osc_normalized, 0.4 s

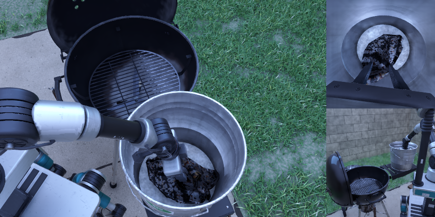R 534 320 855, 22 14 -97, -53 85 0, 60. Camera 625 -29 1858, -21 46 -87, 91 42 1

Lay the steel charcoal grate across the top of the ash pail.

[0.012, 0.014, 0.311, 0.024, -0.052, 0.017, 0.06]
